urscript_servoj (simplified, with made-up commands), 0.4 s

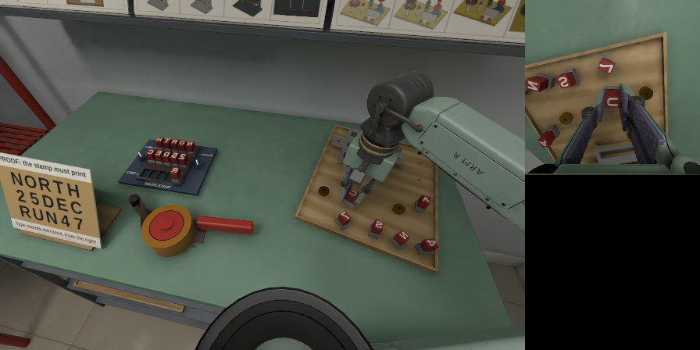R joints 80 98 -78 123 -77 95 -111, 602 -121 882, 1 0 -100, 43 90 0, 21. Torso joints 609. Base. Head 12 49. Camera 232 16 1335, 64 14 -76, 21 -98 0
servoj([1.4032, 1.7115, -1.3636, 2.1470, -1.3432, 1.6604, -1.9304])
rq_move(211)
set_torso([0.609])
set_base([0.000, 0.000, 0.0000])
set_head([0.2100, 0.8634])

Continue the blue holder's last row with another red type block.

servoj([1.2076, 1.8217, -1.3213, 2.1690, -1.2261, 1.6279, -1.4855])
rq_move(223)
